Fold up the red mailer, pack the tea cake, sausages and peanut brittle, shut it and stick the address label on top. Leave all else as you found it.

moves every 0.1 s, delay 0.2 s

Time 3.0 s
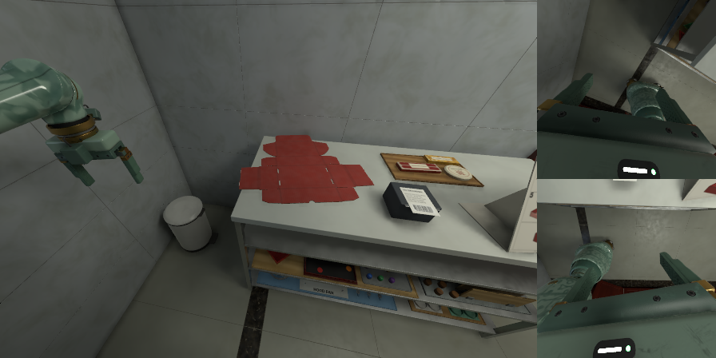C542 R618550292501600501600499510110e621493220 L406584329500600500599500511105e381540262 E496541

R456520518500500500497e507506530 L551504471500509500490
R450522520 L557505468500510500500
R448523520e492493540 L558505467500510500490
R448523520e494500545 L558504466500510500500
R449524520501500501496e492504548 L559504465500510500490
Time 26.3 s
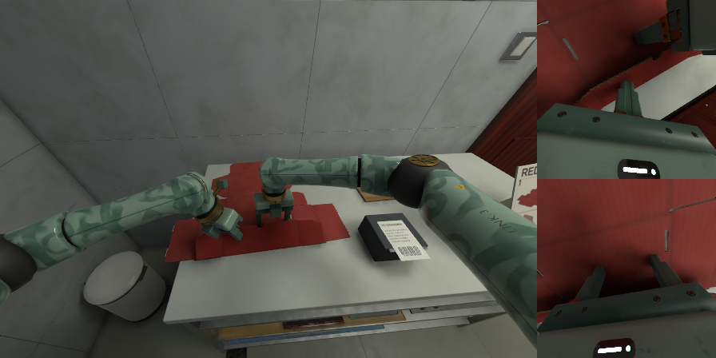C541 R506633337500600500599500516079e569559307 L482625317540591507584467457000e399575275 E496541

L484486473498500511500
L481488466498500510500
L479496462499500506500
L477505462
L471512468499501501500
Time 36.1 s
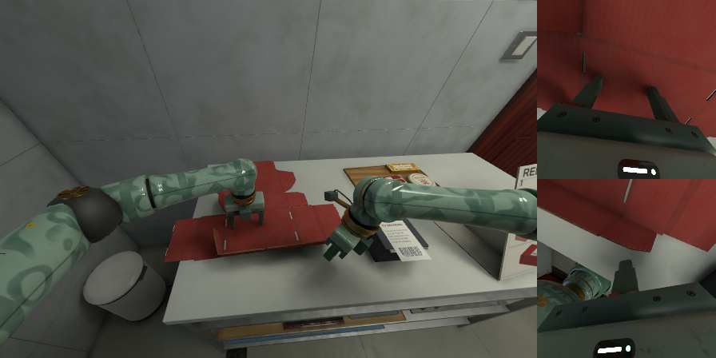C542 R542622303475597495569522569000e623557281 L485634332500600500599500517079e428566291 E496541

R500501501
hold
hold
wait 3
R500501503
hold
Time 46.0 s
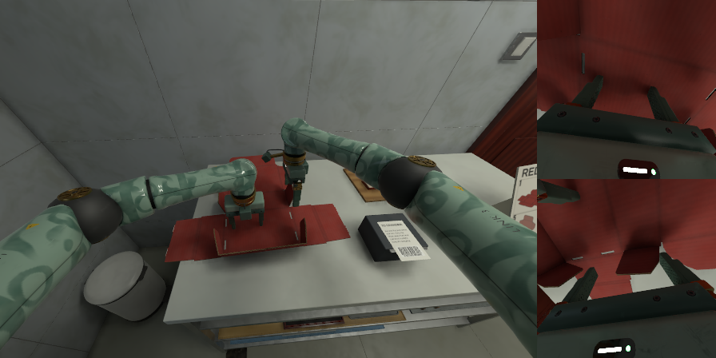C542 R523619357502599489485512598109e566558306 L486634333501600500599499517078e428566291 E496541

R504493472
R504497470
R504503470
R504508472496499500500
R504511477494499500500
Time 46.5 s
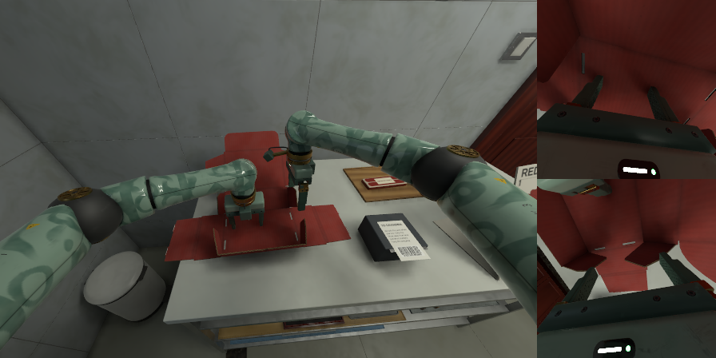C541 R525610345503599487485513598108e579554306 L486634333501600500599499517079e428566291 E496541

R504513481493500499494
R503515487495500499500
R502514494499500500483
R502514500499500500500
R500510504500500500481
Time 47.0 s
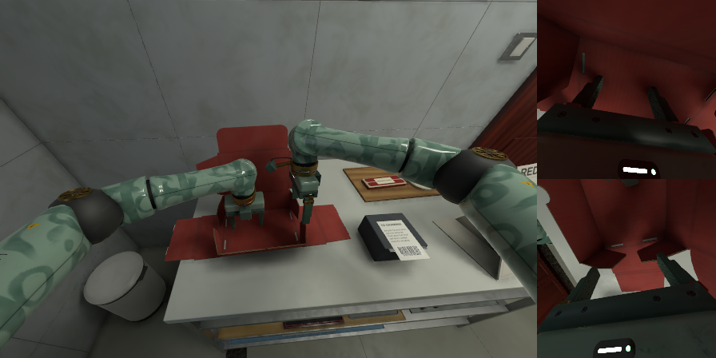C541 R526612335503599486485514598100e586554305 L486634333501600500599499517079e428567292 E496541

R499511506501500500500
R496509505503500501488
R494510505504500501500
R492510504505500501496
R492512503505500501500
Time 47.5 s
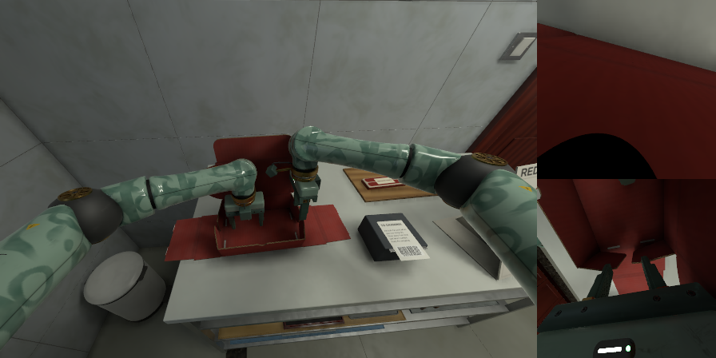C541 R526615336502600491485509598049e587556304 L485634333501600500599499517079e428566292 E496541

R493512501504500501500
R496512500
R498512500
hold
hold
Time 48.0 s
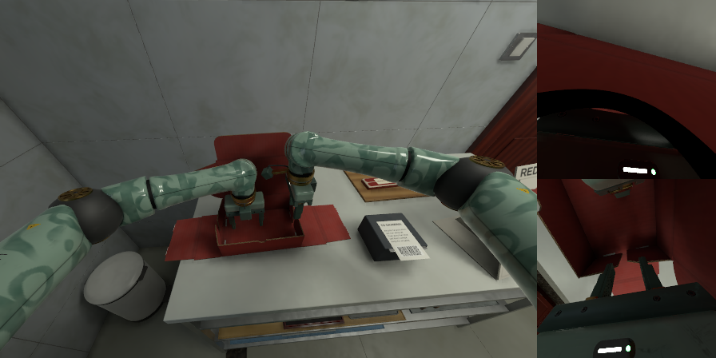C541 R523615337500600501485499599043e587557304 L486634333501600500599499517079e428567292 E496541

R500514500 L498498500
R500515500 L497482500499500501489
R501515500 L496459500
L491445498500500500489
L476449495
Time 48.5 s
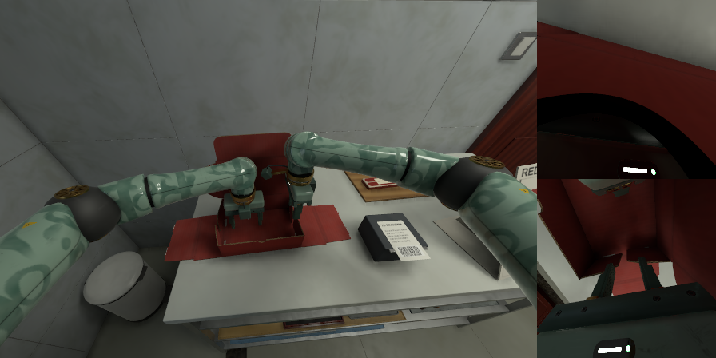C542 R523615336500600501485499599042e587557304 L485631332500600500599500517067e427564292 E496541

L461462492500500498496
L448480489499500497500
L440495488499500497495
L438501488500500496500
L438503487500500496497
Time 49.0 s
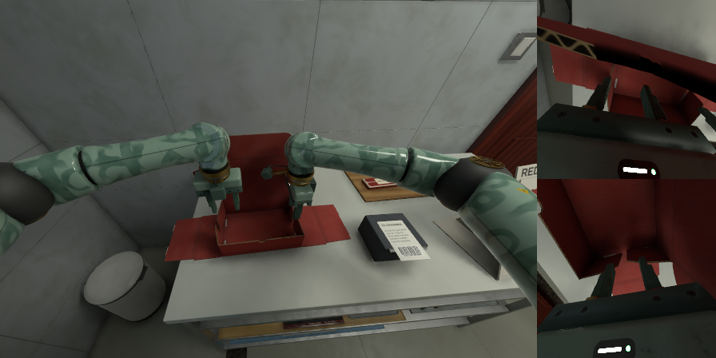C541 R523615336500600501485499599042e587557304 L469609328502600501599497517052e409551287 E496541

L440512488499500496500
L446524490499500496500
L461540493500500497500
L477550497500500498500
L489546499500500499500
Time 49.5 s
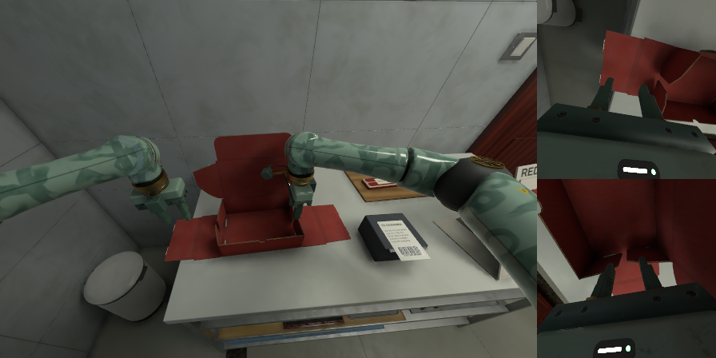C541 R523615336500600501485499599042e587557304 L438614320511599501598489517044e384555266 E496541

L496534500
L500520501500500500500
L503510502
L507505503
L511502503
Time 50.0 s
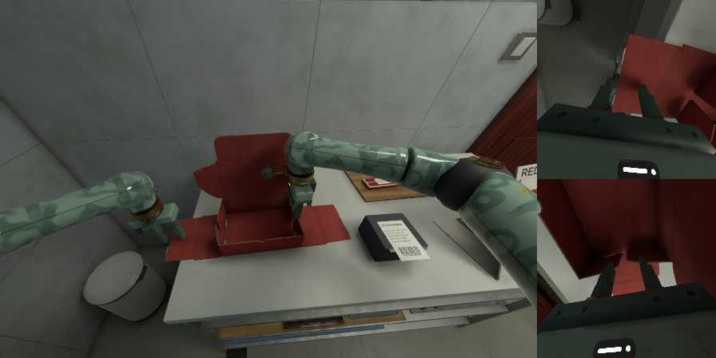C541 R523615336500600501485499599042e587557304 L431633319513599502598487517044e383565261 E496541

L511501503
L511500503
L511500503
hold
hold
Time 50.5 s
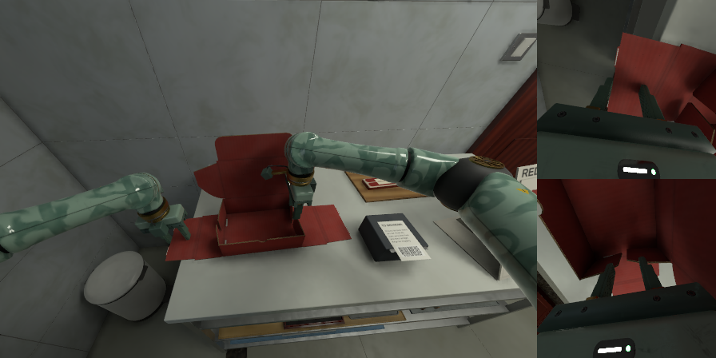C541 R523615337500600501485499599042e588557304 L435635320512599502598488517046e385566264 E496541

hold
R502514499 L504497501
R502515499 L505493502
L506488502
L507485502
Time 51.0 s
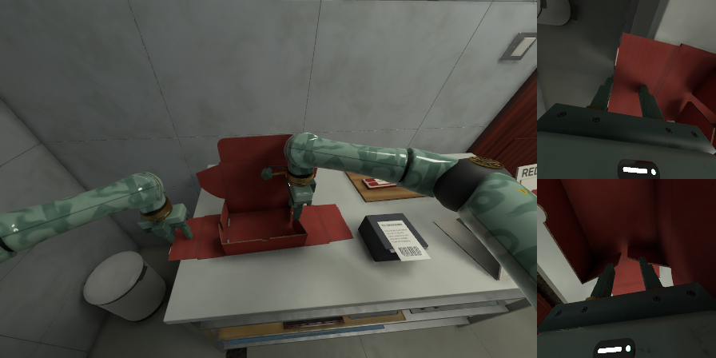C541 R523616336500600501485499599043e587557304 L436634320512599502598488517046e385566264 E496541

L510481503
L514478503
L520477504501500497500
L526478505501500496500
L533481506501500494500
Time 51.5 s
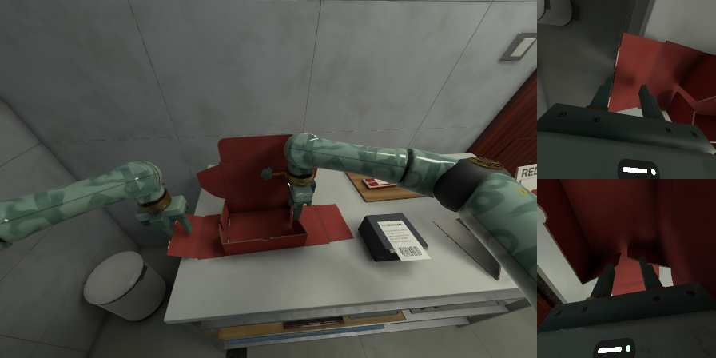C541 R523616337500600501485499599043e588558304 L438625320512599502598488517046e386562266 E496541

L533485506501500493505
R503515499 L519484504500500494500
L502484502500500496518
L482491499501500496500
L469503496501500495505
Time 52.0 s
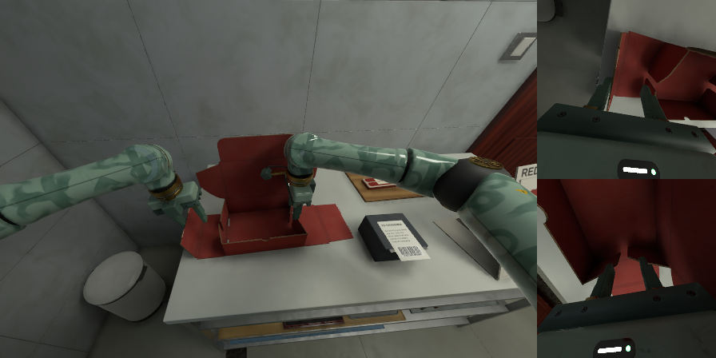C541 R522616337499600502485498599044e587558304 L451615322520598503597480517051e389558271 E496541

L469518496500500495500
L477529498500500495500
L492534500500500496500
L504531501501500496500
L513514503501500495500
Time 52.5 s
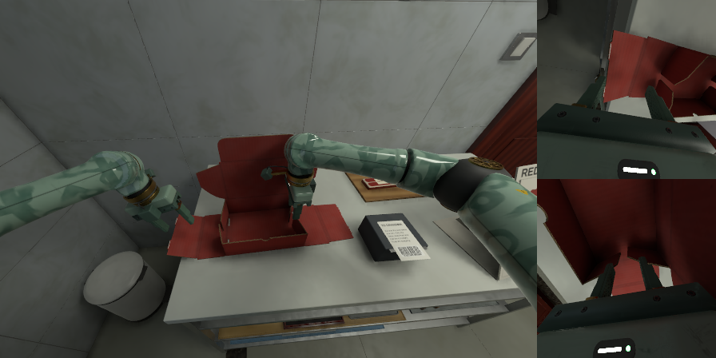C541 R522616337499600501485498599043e587558304 L438619320528596504594472516070e381561260 E496541

L518495504501500495492
L521488505
L523489505499500502483
L524494504498500510500
L520498504498500516489
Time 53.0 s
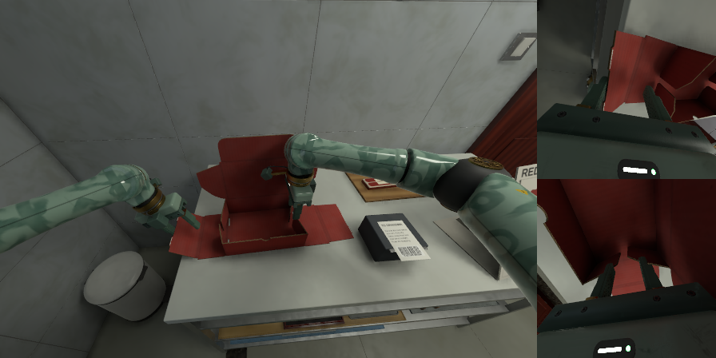C541 R523616337499600502485498599043e587558304 L444624321535593506592464516062e383565261 E496541

L506501502497500520500
L493503500497500521460
L491502501498500514460
L497501501499500505488
hold
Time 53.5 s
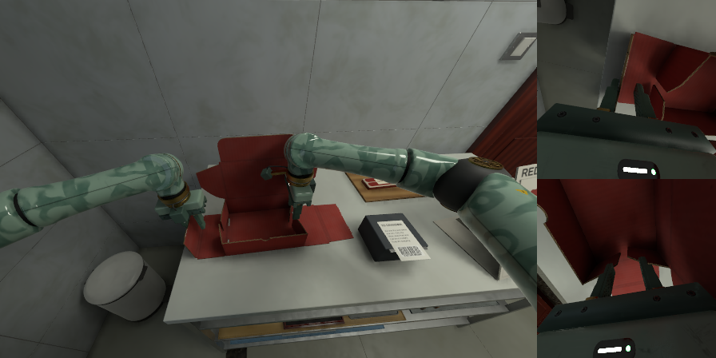C541 R522616337499600502485498599043e587558304 L449623322507600501598493516012e392560274 E496541

L500500502
L502494502499499504500
L504487502499499507500
L508481503499500507500
L511477504499500506500
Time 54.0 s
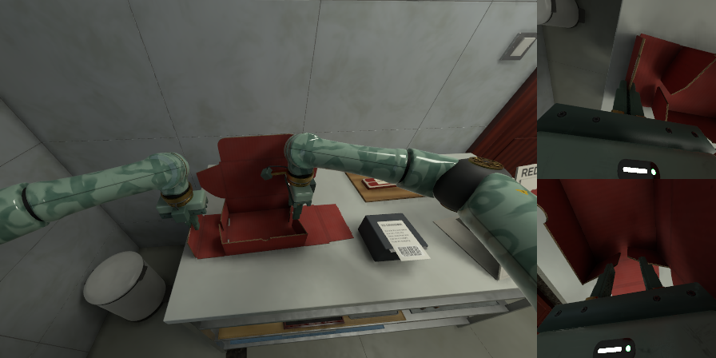C541 R522616337499600502485498599044e587558304 L449622322501600500599499516002e394559276 E496541

L517474504499500506500
L522474505499499506500
L527477506500499506500
L528480506500500506500
L528486506500500506500
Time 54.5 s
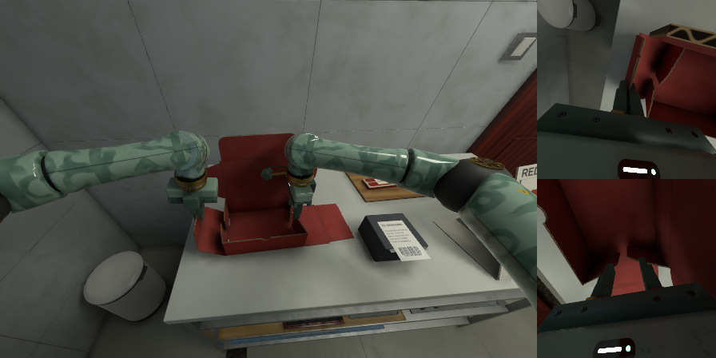C541 R522616337499600502485498599043e587558304 L455610323487599497598513516002e404548284 E496541

L527490506500500505500
L522494506500500504500
L516497505501500503500
L509499504
L504500503
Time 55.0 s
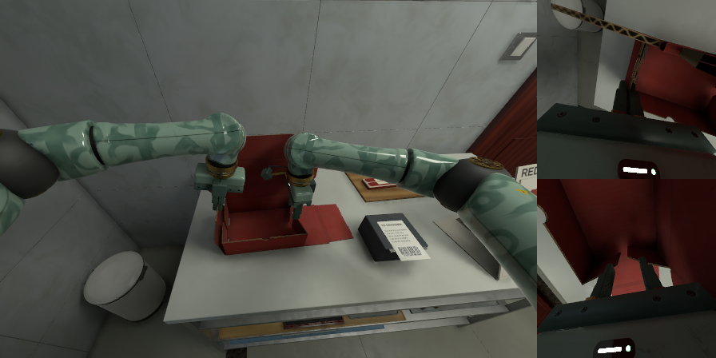C541 R522616337499600502485498599043e587558304 L469603325476597495596524516002e421540292 E496541

hold
hold
L501501501500500500500
hold
hold
L501500502
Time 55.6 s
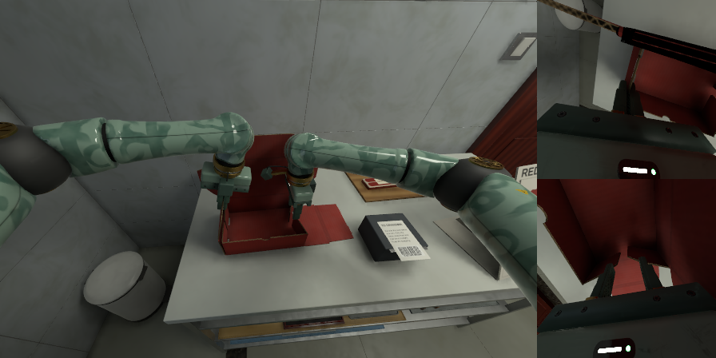C541 R522616337499600502485498599043e587558304 L471603326474597495595526515002e424539293 E496541

L501500501500500500500
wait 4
L501500501500500500512
hold
hold
L500501502
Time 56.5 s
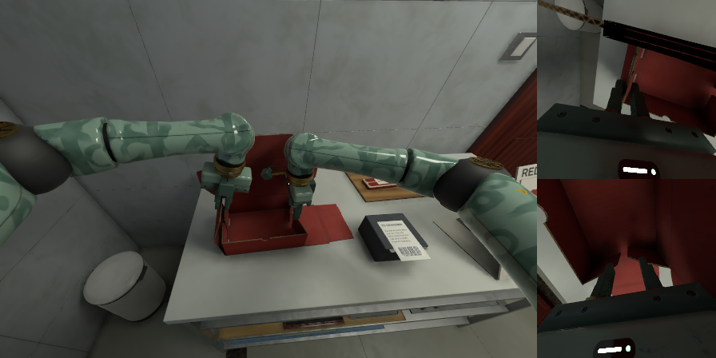C541 R522616337499600502485498599043e587558304 L471603325474596495595526515014e424539293 E496541

L495499502501499497505
L487494502502499492500
L473491500502500487505
L458492498502501484500
L448496496502501483497
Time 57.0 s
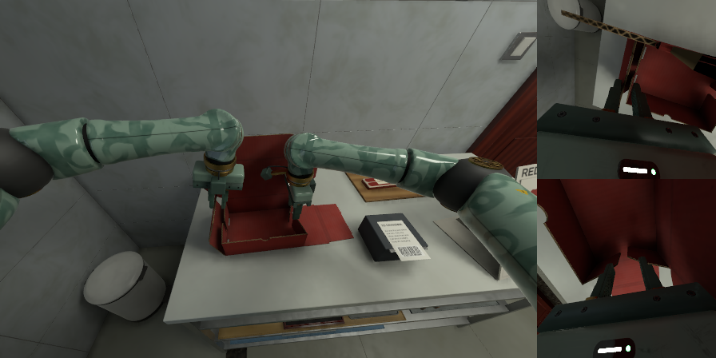C541 R522616337499600502485498599043e587558304 L467601325482598497597518516024e418540291 E496541

L445501494502500485500
L450512494502500485500
L461527496501500484500
L482538499502499482514
L509540503503499480500
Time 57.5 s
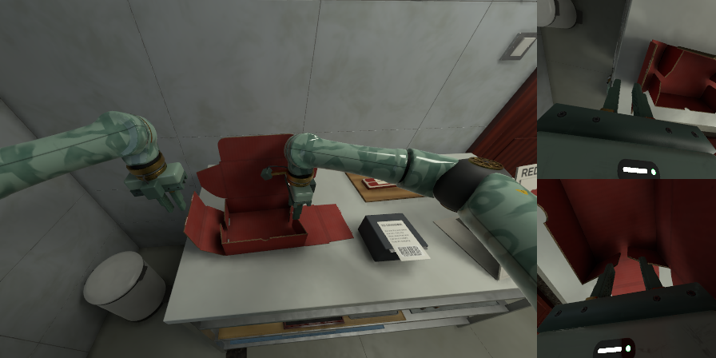C541 R522616337499600502485498599043e587558304 L440603322513599502598487515021e387548270 E496541

L526534505503500479522
L533523506503500480500
L536512506502500483500
L537503506502500487500
L537499506501500492500
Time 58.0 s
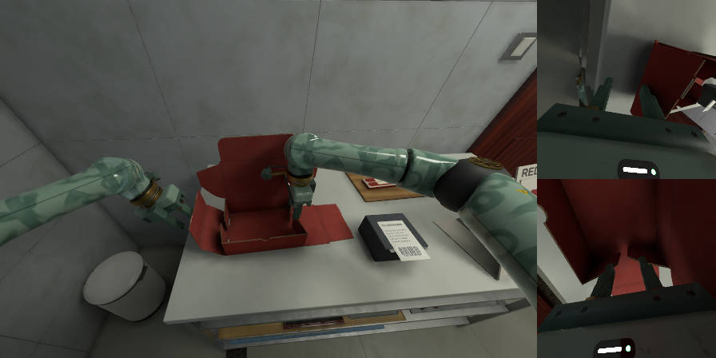C541 R522616337499600502485498599043e587558304 L448619323547588508587452514048e382564260 E496541

L536498506
R502515499498500499495 L535500506499500501503
R502516499 L534503506499500505500
R502517497497499499493 L533504506498500509500
R502518497 L533504506498500511500
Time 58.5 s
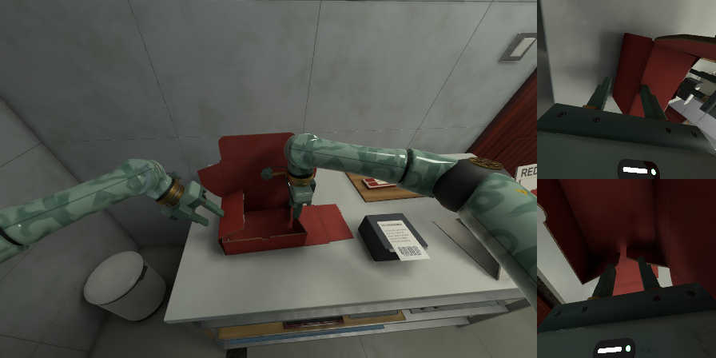C541 R523616337500600503485497599039e587558304 L465616326556582509581443514051e387568266 E496541

R501519496495500500500 L527506504497500517496
R501519495495500500500 L514506503496500526500
L505507502496500531495
L504509501496500531500
L503511502497500524491
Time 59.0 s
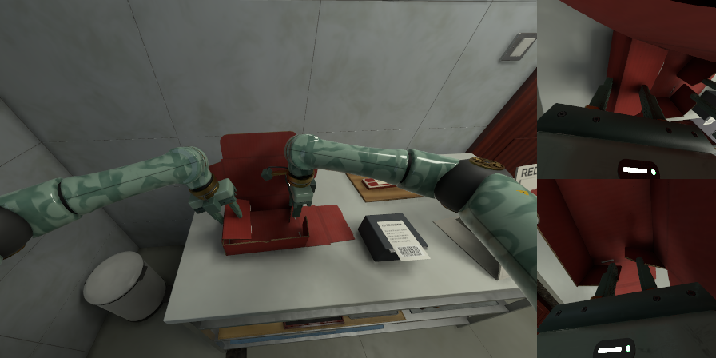C541 R523616338500600504485496599034e588558304 L476618328527596504595473516046e402562281 E496541

L500515501
L499520502503500503490
L497524502510500502490
L497522501514500502478
L495520500516500502500
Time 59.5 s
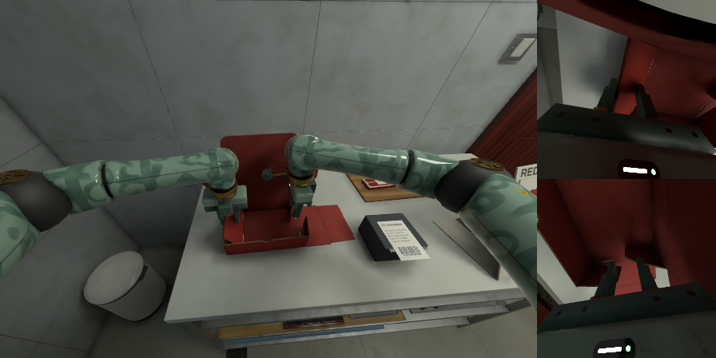C541 R523616338500600505485495599034e588558304 L474623328498600504599501516032e415556290 E496541

L496522499514499503490
L497523497511499504490
L498523497507499503490
L498522499504499503490
L499522500503499503490
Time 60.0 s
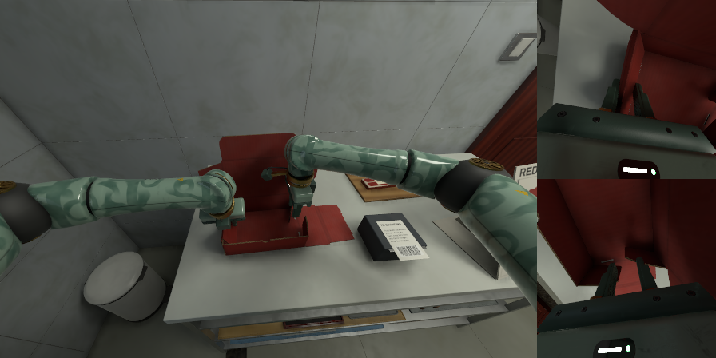C541 R523616338499600505485495599034e588558304 L472626328497595531599499515024e409559287 E496541

L499522502503499503486
L500523503503499503500
R500518496 L501525504503499503500
L501526505504499503500
R501503503500500500500 L501502503500500500500
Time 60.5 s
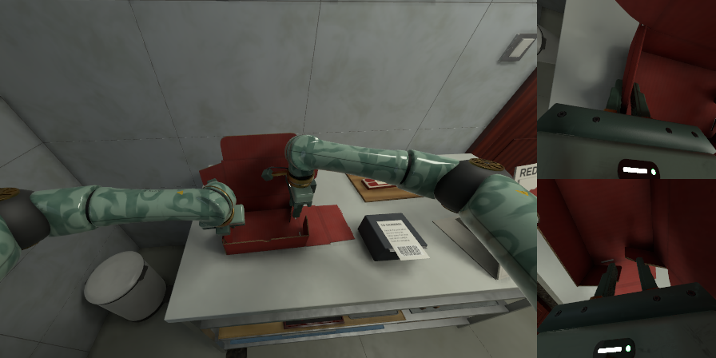C541 R523616338500600505485495599034e588558304 L472628328496592538599499515015e408561286 E496541

hold
R501503502
L501501500
L501501500500499501496
hold
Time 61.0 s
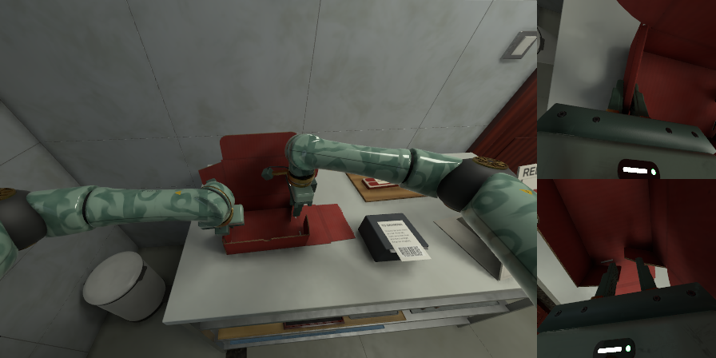C542 R523615338500600507485493599033e588557303 L472628328496592538599498515012e407561284 E496541

hold
hold
hold
hold
hold
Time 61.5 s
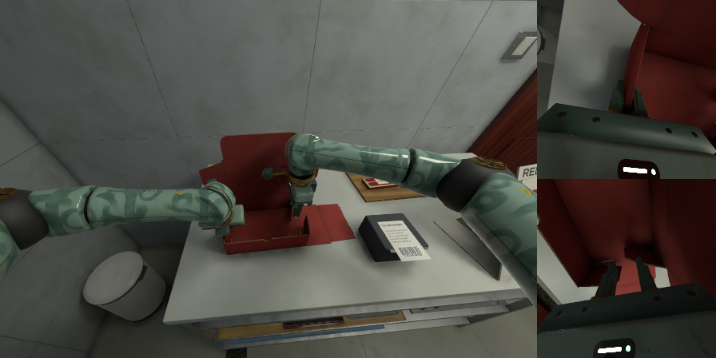C542 R523616338500600506485494599033e588557303 L472629328496592538599498515011e408561284 E496541

hold
R500495499 L500501499499499501500
R502487499498500500526 L499501498499498502500
R511488498497500500500 L498501499499498502500
R518494496495500500533
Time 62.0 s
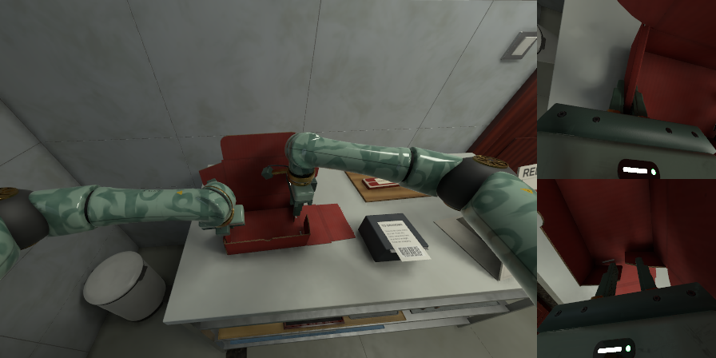C542 R523614337500600505485495599032e588557303 L472628327495593538599499515009e408561284 E496541

R517499496495500500500
R513501498496500500492
R506507499495500500500
R501513500494500499492 L500501499
R497514499
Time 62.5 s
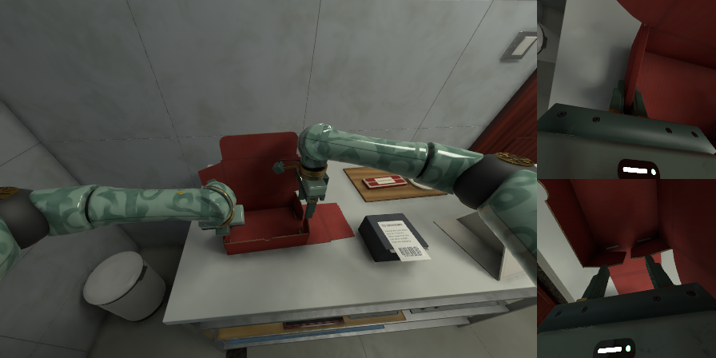C542 R531612336500600498485502599062e593554301 L471629327494593537599499516009e408561285 E496541

R496511500500500500493
R496512500502500500500
R496513501503500500495
R495514501503500501500
R496515503504501501500
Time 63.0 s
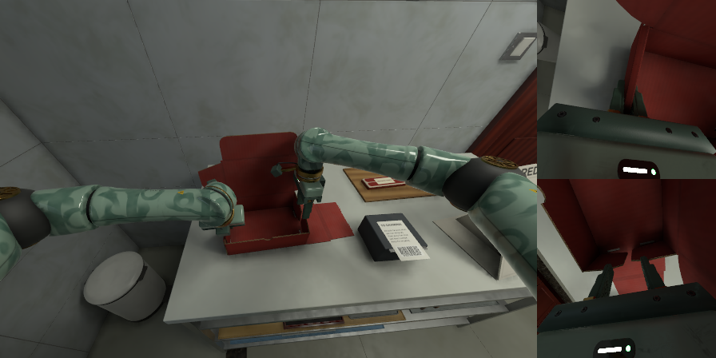C541 R529615337500600494485506599046e590557303 L471629328494593537599500517009e408561285 E496541

R498515503504501500500
L500501501
R501515503
hold
L500502501499500501496
L500504500499500501497
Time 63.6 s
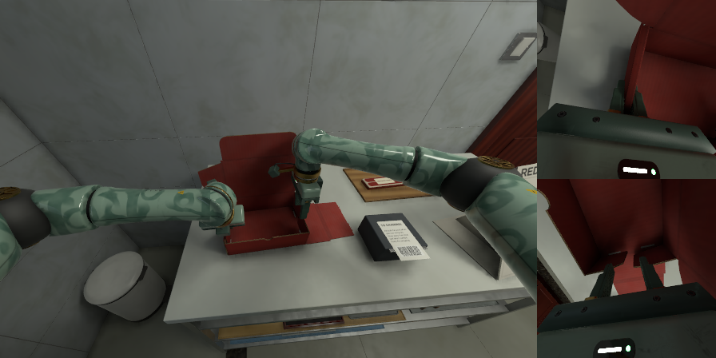C541 R527615337500600495485505599045e590557303 L471629328494593537599500517009e408561285 E496541

L499508500
L499511500501500502500
L499514501502500502500
L499517502503500502508
L498519503504500503500
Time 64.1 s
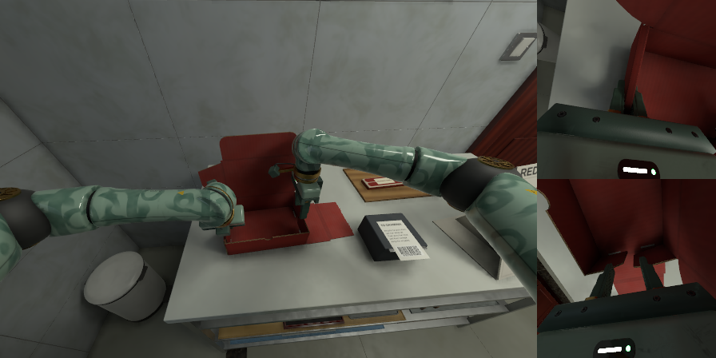C541 R527615337500600495485505599044e589557303 L471629328494592538599499517009e408561286 E496541

L498512505505499502508
L497512505506499502500
L497512505
hold
hold
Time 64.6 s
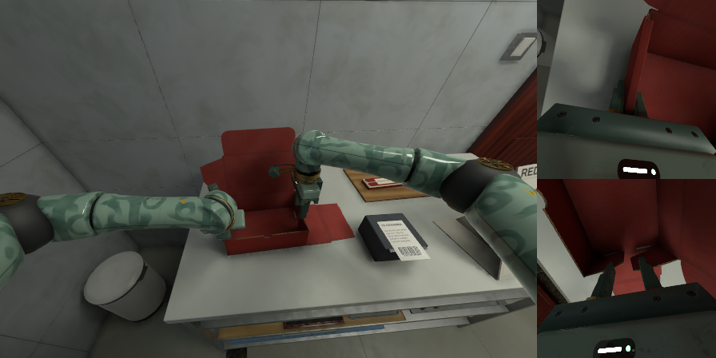C541 R527616338500600497485503599042e590558303 L471631328494590543599499516010e408563285 E496541

L498514505505499503500
L498516505506499503500
L498516505
L498517505505499503500
hold
